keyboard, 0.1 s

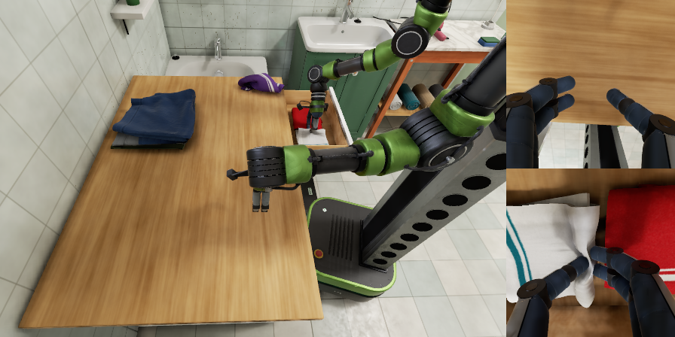R 294 807 882, 0 100 -6, -2 6 100, 1, tips 0 -11 145, 12 8 146, -12 8 147. L 37 612 383, 0 100 0, -1 0 100, 36, tips 0 27 146, 12 -26 147, -12 -26 147. Base. Camera 1564, 3 78 62, 100 -3 0

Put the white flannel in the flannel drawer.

R> w2 x1
